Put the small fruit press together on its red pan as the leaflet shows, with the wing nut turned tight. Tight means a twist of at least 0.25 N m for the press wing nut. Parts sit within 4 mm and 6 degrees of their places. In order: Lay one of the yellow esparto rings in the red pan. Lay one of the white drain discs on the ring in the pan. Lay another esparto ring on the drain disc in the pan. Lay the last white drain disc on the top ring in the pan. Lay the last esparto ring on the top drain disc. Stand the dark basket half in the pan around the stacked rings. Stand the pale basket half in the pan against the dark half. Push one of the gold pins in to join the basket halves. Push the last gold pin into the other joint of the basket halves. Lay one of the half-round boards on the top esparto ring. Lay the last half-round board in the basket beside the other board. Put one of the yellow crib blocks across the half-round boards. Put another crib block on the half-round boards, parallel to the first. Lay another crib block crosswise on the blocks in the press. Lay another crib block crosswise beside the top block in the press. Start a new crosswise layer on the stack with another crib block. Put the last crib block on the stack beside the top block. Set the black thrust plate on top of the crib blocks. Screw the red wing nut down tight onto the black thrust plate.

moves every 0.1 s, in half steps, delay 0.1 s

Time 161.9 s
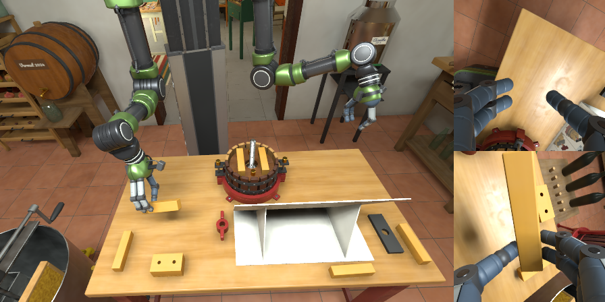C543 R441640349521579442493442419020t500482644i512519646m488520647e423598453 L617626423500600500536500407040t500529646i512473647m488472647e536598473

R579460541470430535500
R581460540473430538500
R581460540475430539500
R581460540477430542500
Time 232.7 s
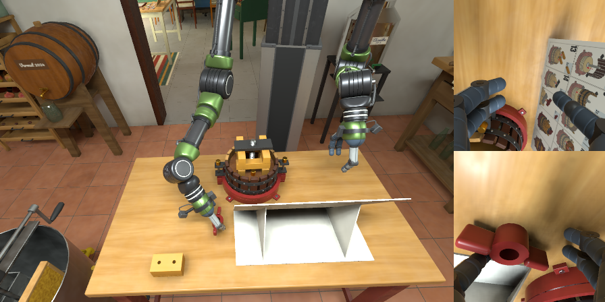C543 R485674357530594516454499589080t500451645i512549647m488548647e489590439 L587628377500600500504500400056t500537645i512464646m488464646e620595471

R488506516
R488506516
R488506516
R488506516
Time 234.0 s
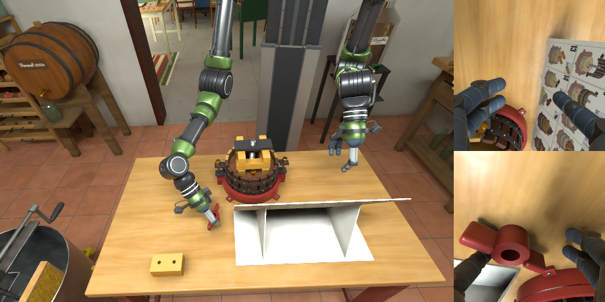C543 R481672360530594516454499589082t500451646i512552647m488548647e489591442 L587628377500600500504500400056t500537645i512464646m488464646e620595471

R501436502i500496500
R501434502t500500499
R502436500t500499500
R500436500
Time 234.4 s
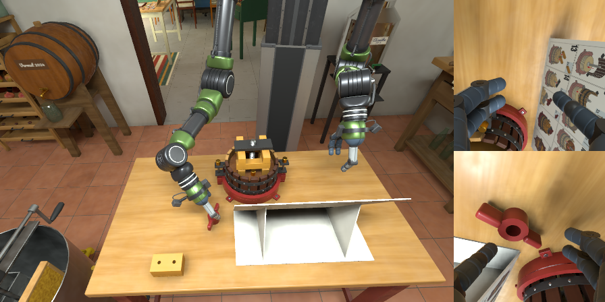C543 R481661360530594516454500589079t500452645i512549647m488548647e490593446 L587628378500600500504500400056t500537645i512464646m488464646e620595471

R501436502i500499500
R501434502
R501434502
R500436502
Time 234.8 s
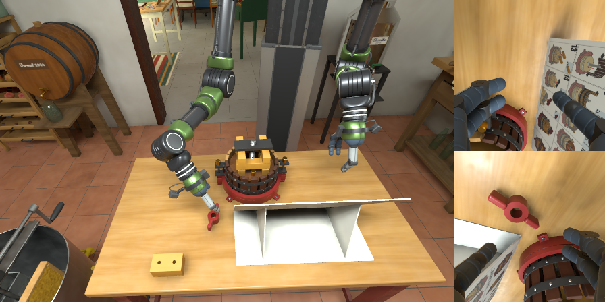C543 R481650360530594515454500589080t500451645i512548647m488548647e491593447 L587628377500600500504500400056t500537645i512464646m488464646e620595471

R500436502
R500436500
R500440500
R502450500
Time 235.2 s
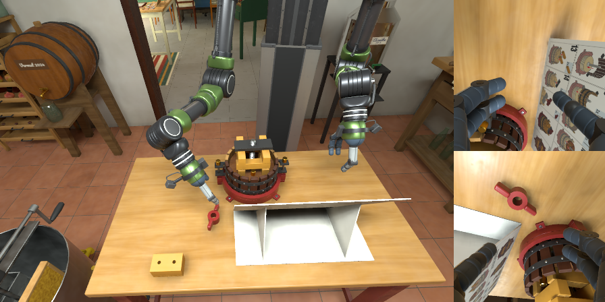C543 R481638360530594516454500589080t500451645i512548647m488548647e490593446 L587628377500600500504500400056t500537645i512464646m488464646e620595471

R501466502
R501482502
hold
hold
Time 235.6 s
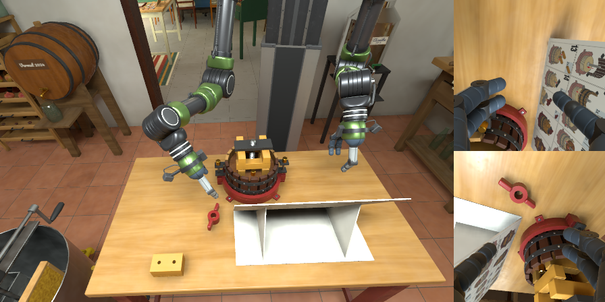C543 R481633360530594516454500589080t500451645i512548647m488548647e490593446 L587628377500600500504500400056t500537645i512464646m488464646e620595471

hold
R502506500498494501500
R502514499493488504500t500504500i500496500m500496500
R503528497486474507500t500512500i500488500m500488500
R505542495481462510500t500512500i500488500
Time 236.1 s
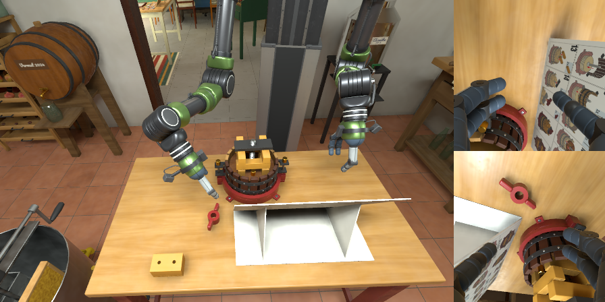C543 R482634360528595515450501587076t500453646i512546647m488546647e490593446 L587628377500600500504500400056t500537645i512464646m488464646e620595471

R506556493478452513500t500511500i500488500m500489500
R509564490476444515500t500507499i500495499m500495499
R507568489477440517500t500503500i500497500m500497500
R507568489479438520500t500507499i500494499m500494499
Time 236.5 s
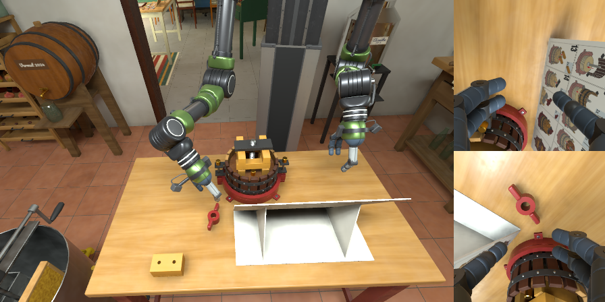C543 R482645358517598509426507567051t500466645i512534646m488534646e491593445 L587628378500600500504500400056t500537645i512464646m488464646e620595471

R506564491481442520500t500515496i500488498m500488498
R506556491486448517500t500499500i500499500m500499500
R506542493489462514500m500504501
R503528497493474511500m500506501
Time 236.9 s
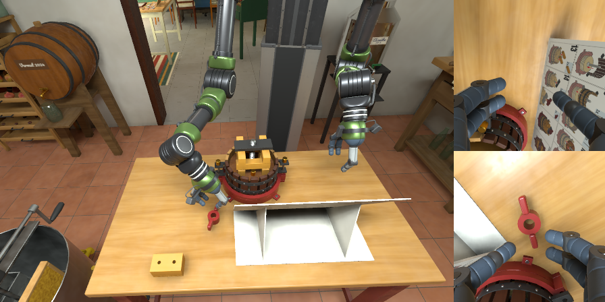C543 R483656356504600502407502537038t500472644i512528646m488528646e492592442 L587628377500600500504500400056t500537645i512464646m488464646e620595471

R502514500497486505500i500503501
hold
hold
hold
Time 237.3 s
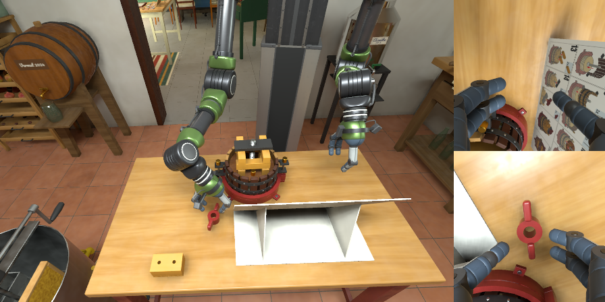C543 R483659355500600500404500529048t500467645i512532647m488532646e492592442 L587628377500600500504500400056t500537645i512464646m488464646e620595471

R500508500
R500520502
R500538502
R501550502500502500500
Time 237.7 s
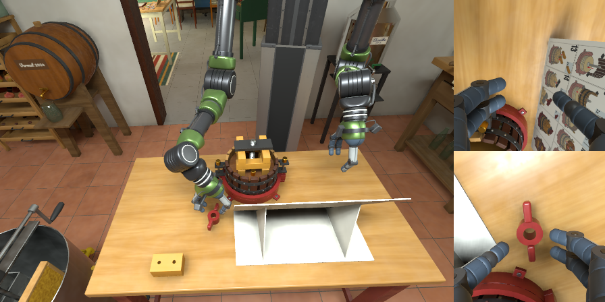C543 R483662355500600500404500529048t500467645i512532647m488532646e492591441 L587628377500600500504500400056t500537645i512464646m488464646e620595471

R500554500
R500552502t500504500i500496500m500496500
R500538502i500495500m500495500
R501524502t500504500i500495500
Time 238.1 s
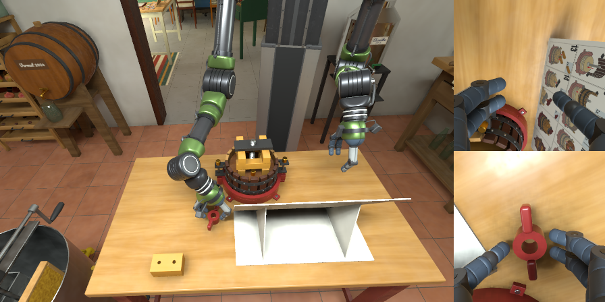C543 R483672355500600501404500529043t500469645i512530647m488530646e491590439 L587628377500600500504500400056t500537645i512464646m488464646e620595471

Rt500504500i500495500m500495500
R501502502t500504500i500495500m500495500
Rt500499500i500495500m500495500
R500500502t500504499i500496499m500497499
Rt500515496i500489497m500489497
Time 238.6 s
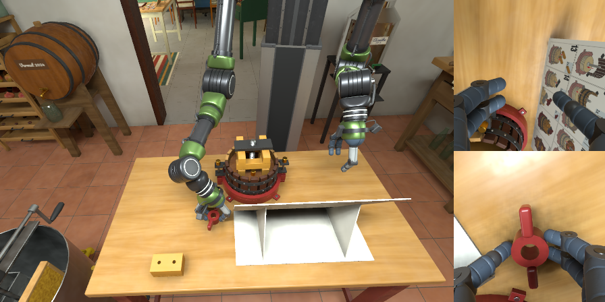C543 R483673355500600500404500529036t500472645i512525647m488525646e491590439 L587628378500600500504500400056t500537645i512464646m488464646e620595471

Rt500526490i500481493m500482494
R502494500t500529488i500479492m500479493
R500486502i500478492m500478492
R500464502
R500440502
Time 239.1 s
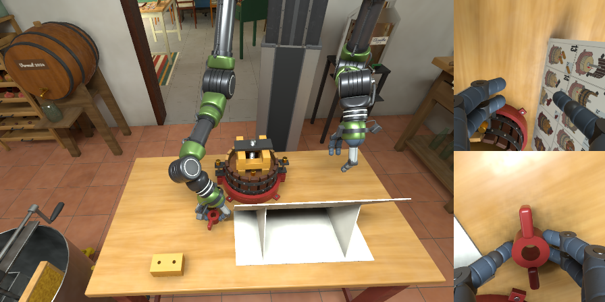C543 R483672355500600500404500529033t500475644i512524646m488525646e491590439 L587628377500600500504500400056t500537645i512464646m488464646e620595471

R501410502
R501394502
R503400503
R505420505500500500500
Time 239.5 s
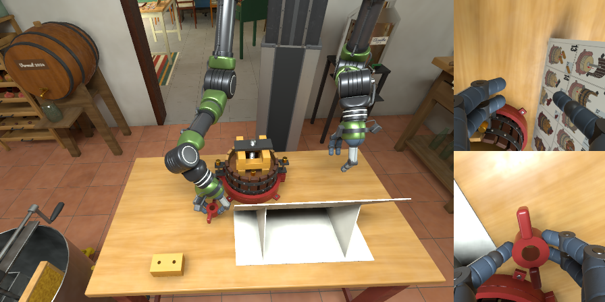C543 R483657355500600500404500529032t500475644i512522646m488525646e492592443 L587628378500600500504500400056t500537645i512464646m488464646e620595471

R506446508t500526490i500482494m500476492
R508462510
R516460520i500486495m500474491
R524442530500498500500
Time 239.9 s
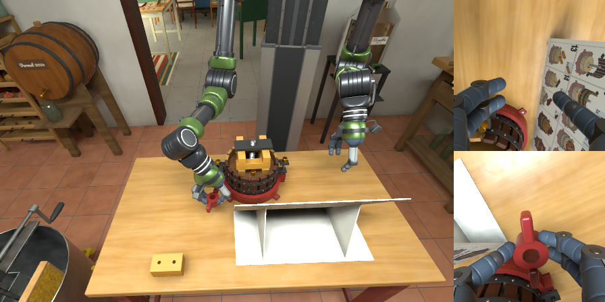C543 R484648356500600500404500530030t500476644i512519645m488527647e493593445 L587628377500600500504500400056t500537645i512464646m488464646e620595471

R537416546
R545394556500498500500
R552382566
R558378569502498500500
